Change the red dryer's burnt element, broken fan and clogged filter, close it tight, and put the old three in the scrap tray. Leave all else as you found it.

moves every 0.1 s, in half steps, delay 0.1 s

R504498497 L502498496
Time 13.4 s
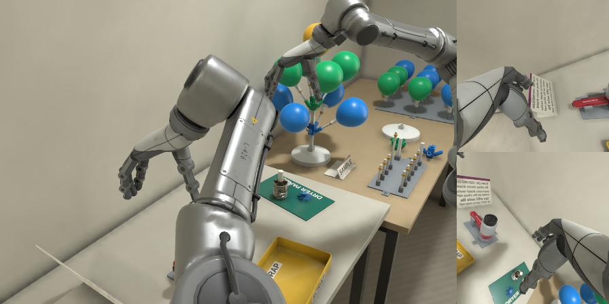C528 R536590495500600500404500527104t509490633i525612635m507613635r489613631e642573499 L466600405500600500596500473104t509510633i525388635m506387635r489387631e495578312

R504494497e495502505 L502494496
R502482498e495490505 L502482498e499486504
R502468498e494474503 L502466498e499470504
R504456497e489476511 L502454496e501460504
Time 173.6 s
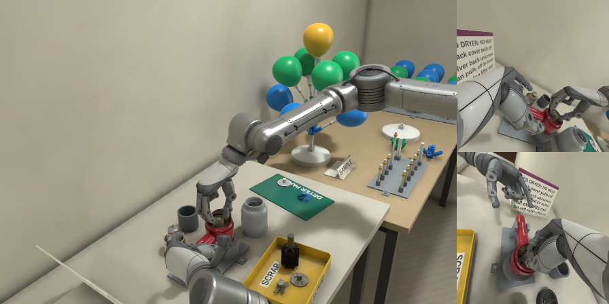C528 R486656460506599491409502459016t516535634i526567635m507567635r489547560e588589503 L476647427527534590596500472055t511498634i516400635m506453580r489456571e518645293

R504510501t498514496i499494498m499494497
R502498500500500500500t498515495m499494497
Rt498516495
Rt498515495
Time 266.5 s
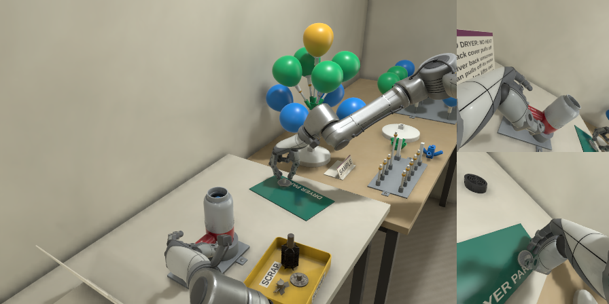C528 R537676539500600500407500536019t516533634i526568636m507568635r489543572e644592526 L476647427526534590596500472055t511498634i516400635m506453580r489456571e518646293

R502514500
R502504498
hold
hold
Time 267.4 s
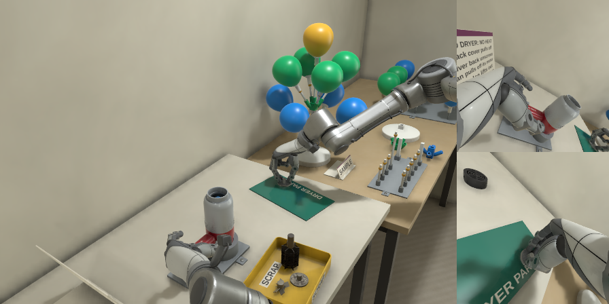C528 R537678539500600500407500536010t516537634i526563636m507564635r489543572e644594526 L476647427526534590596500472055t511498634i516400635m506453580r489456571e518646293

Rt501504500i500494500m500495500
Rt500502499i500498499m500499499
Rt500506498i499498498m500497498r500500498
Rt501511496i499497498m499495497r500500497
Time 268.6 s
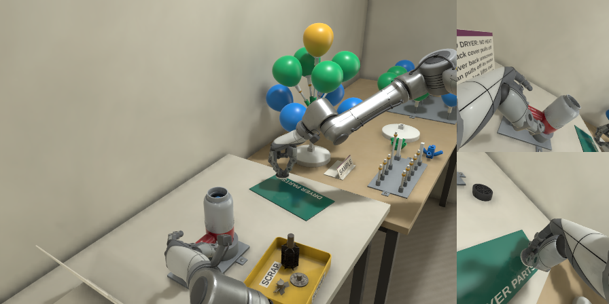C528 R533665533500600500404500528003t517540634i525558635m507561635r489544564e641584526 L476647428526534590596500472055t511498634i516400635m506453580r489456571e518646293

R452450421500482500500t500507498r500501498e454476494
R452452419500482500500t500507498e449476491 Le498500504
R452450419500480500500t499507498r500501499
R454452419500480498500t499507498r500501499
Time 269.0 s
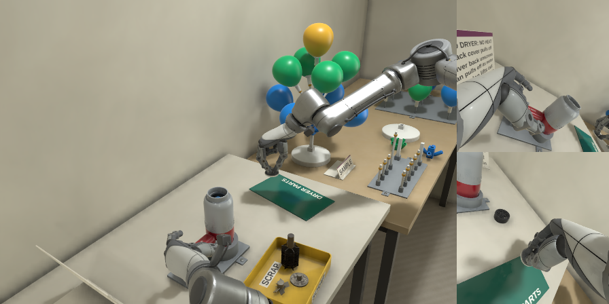C528 R524656519499600500401499516003t517540634i525558635m507561635r489545562e634579525 L476646428526534590596500472055t511498634i516400635m506453580r489456571e518645293

R452446421500480500500t499507498m500495498
R454450421498482500500t499507498
R454450421498482500500t499507498i500498499
R454450421500480500500t499507498e441472476
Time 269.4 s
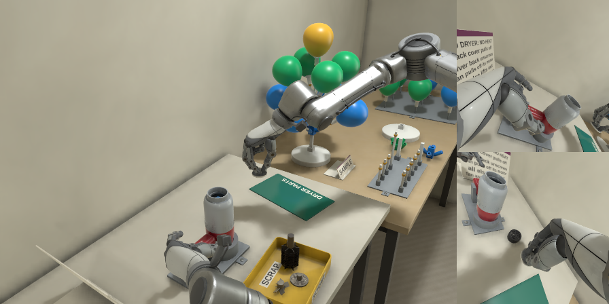C528 R513645501500600500400500502003t517540634i525558635m507561635r489546561e623574522 L476647427526534590596500472055t511498634i516400635m506453580r489456571e518646293

R452450421500480502500t499507498e437470472
R452450421500482502500t499507498
R454450421500482500500t499507498
R454450421500480500500t499507498i499498500
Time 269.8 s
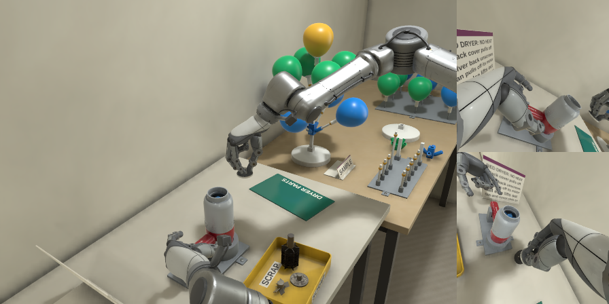C528 R501634482500600500401500485003t517540634i526558635m507561635r489546561e608567515 L476647427526534590596500472055t511498634i516400635m506453580r489456571e518646293

R454450421500480502500t499507498
R455454424500482502500t499507498
R459476428500480500500t499507498e441492458
R464502437500478500500t499507498e445506461
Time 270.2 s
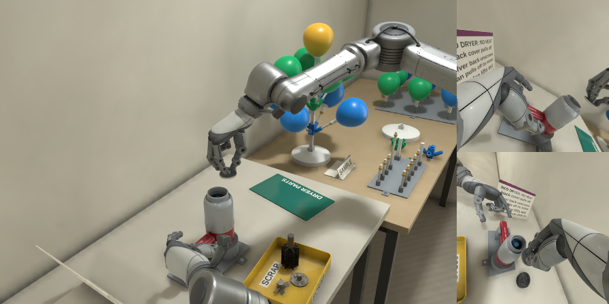C528 R491624466500600500404500471003t517540634i526558636m507561635r489546561e595563506 L476647427526534590596500472055t511498634i516400635m506453580r489456571e518646293

R479522461500482502500t499507498e463522477
R494530487500488502500t499508497m499494497e483524492
R502522500t499507498e490518497
Rt498506498m499495498
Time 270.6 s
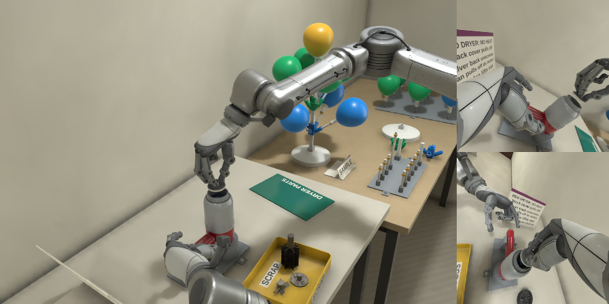C528 R486629458500600501408500460003t517541634i526558636m507561635r489546561e590566503 L476647427527534590596500472055t511498634i516400635m506453580r489456571e518646293

Rt498506498m500495498
Rt498507498
Rt498507498
Rt498507498
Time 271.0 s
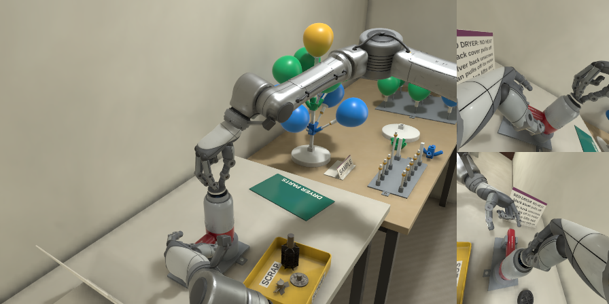C528 R486630458500600500408500460003t517540634i525558636m507561635r489546561e590567503 L476647427527534590596500472055t511498634i516400635m506453580r489456571e518646293

Rt498507498
Rt498507498
Rt498507498
Rt498507498
R506498501t498507498
R506498503t498507498
R506498503t498507498
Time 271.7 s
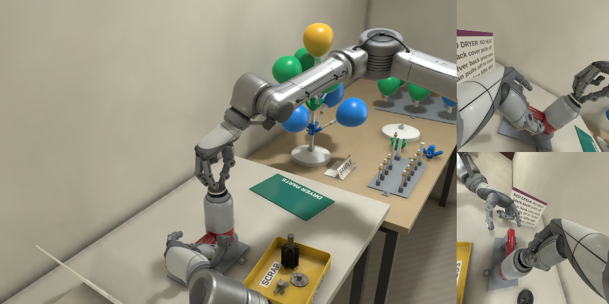C528 R486630459500600500408500460003t517540634i525558636m507561635r489546561e590567504 L476647427527534590596500472055t511498634i516400635m506453580r489456571e518646293

Rt498507498
Rt498507498
Rt497507498
R504500501500500502500t497507498
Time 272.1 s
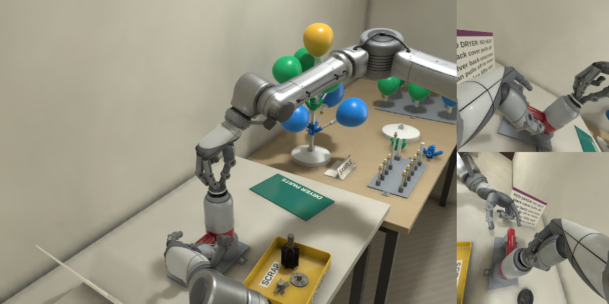C528 R487630459500600500408500460003t517540634i525558636m507561635r489546561e591567504 L476647427527534590596500472055t511498634i516400635m506453580r489456571e518646293

R504504499497500506500t497507497
R506508499497500506500t497507497
R506508499t497507498
R504508501t497507498
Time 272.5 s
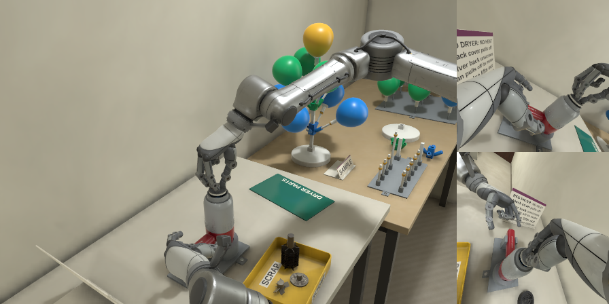C528 R487631459497600499408497460003t517540634i525558636m507561635r489546561e592568505 L476647427527534590596500472055t511498634i516400635m506453580r489456571e518646293

R502508500t497507498i500499499
R502510500t497507498
R504510501t497507498
R504510501t497507498
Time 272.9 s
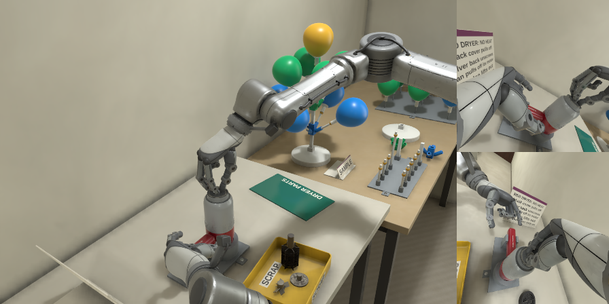C528 R487634459497600499408497460003t517540634i526558635m507561635r489546561e592570505 L476647427527534590596500472055t511498634i516400635m506453580r489456571e518646293

R504508501t497507498
R502508500t497507498
R504506501t497506498
R504506501t497507497i499498499
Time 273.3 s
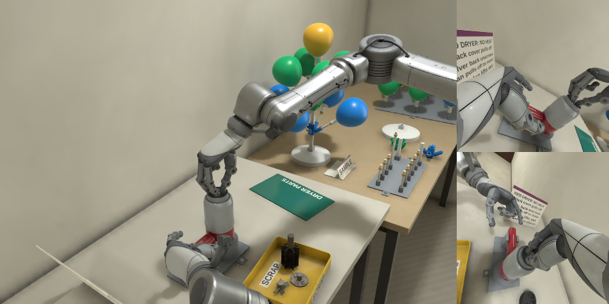C528 R487635459497600499408497460003t517541634i526559635m507561635r489546561e591571505 L476646427526534590596500472055t511498634i516400635m506453580r489456571e518646293

Rt497509497i499497499m500494497
Rt497510497m500493497
Rt497507498m500495498
R504504501t499502499i500499500m500498499
R502502500t500499500i500501500m499500500
R502500500m500501500
R504498501t500499500i500502500m500501500
Rt500499500m500502500
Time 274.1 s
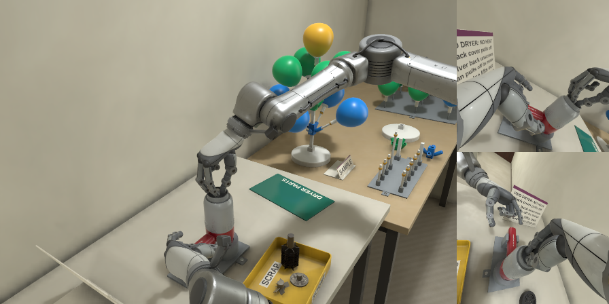C528 R486635459497600499408497460005t517540634i526559635m507562635r489546561e591571505 L476647427527534590596500472055t511498634i516400635m506453580r489456571e518646293

R504496501t499497500i500503500m500503500
R504488499t499497500i500503500m500503500
R504480499t499497500i500502500
R504476501t500499500i500503500r500499503
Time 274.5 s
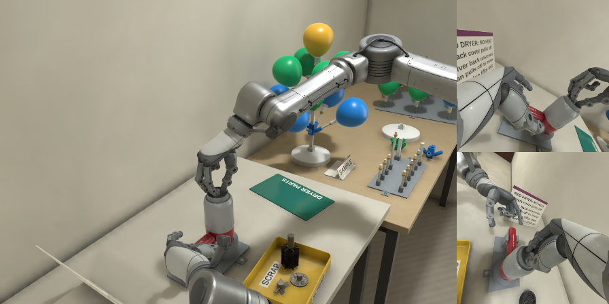C528 R487633459497600499408497460011t516537634i526563635m507566635r489546561e592570505 L476647427527534590596500472055t511498634i516400635m506453580r489456571e518646293

R502478500r500499506
R502486500r500499506
Rt500499500r500499506
Rr500499505
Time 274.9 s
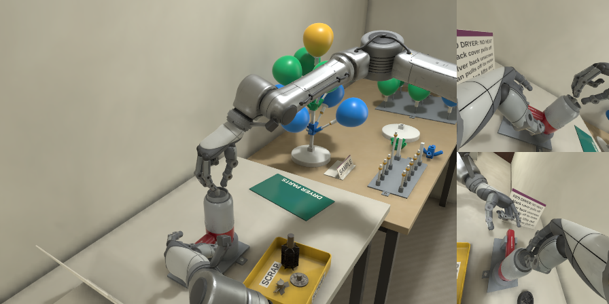C528 R487630459497600499408497460013t516536634i526565635m507566635r489545567e592568505 L476647427527534590596500472055t511498634i516400635m506453580r489456571e518646293

hold
R504496501t500497501i500503501m500502500
R503480504t499494500i500506500m500505500
R502468516t499491500i500509500m500509500
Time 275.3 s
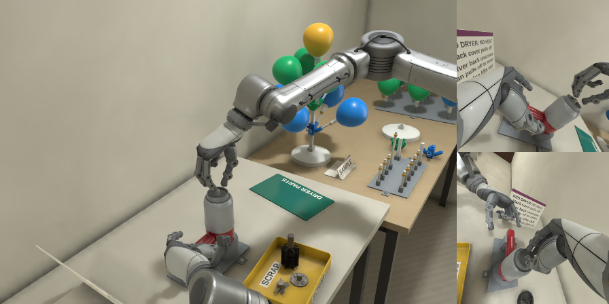C528 R487630459497600499408497460016t516534634i526567636m507567635r489544571e592568505 L476647427527534590596500472055t511498634i516400635m506453580r489456571e518646293

R502476547t498490500i500511500m500510500
R502492577t498489500i500511500m500511500e511500509
R502506595500500498500t498489500i500511500m500511500e513512512
R502518597t498489500i500511500m500511500e507526511
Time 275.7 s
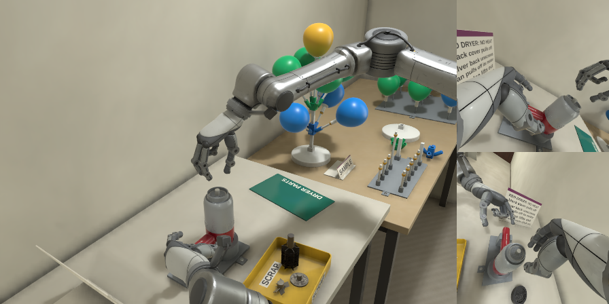C528 R486626468497600499408497460038t514524634i526578636m507578635r489544571e595567507 L476647427527534590596500472055t511498634i516400635m506453580r489456571e518646293

R500538591t498489500i500511500m500511500
R502554581t499491500i500509500m500508500
R501574555502500498500i500505500m500505500
R502590531
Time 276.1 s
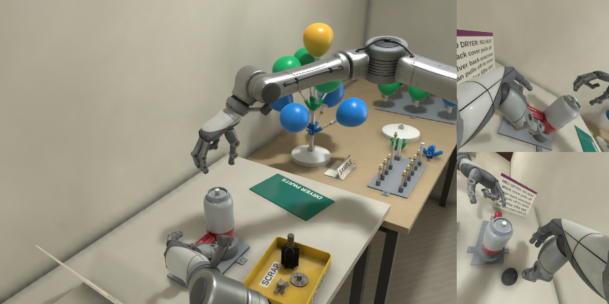C528 R486634488498600499408498460065t512510634i526592635m507592635r489544571e597574509 L476647427526534590596500472055t511498634i516400635m506453580r489456571e518646293

R502600512e485556494
R504600502e483552490
R504594499
R504588499500500498500
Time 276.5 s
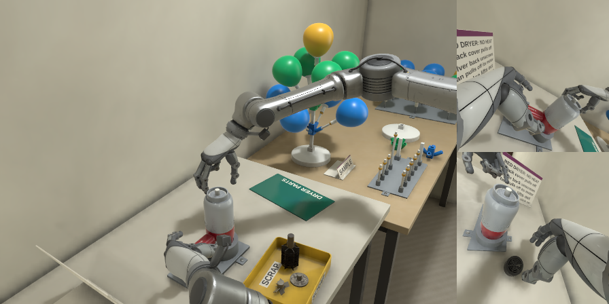C528 R486657492499600500409499460069t512508634i526593636m507593635r489544571e594588508 L476646427526534590596500472055t511498634i516400635m506453580r489456571e518645293

R502568500
R502544498
R504520499
R504504499
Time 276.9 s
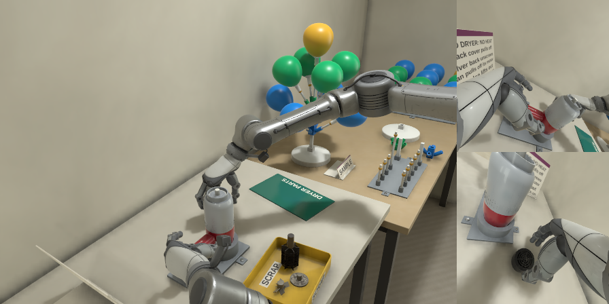C528 R486670492501600499409500460069t512508634i526593636m507593635r489544571e593595506 L476647427527534590596500472055t511498634i516400635m506453580r489456571e518646293

hold
hold
hold
R502508500 Le490508503
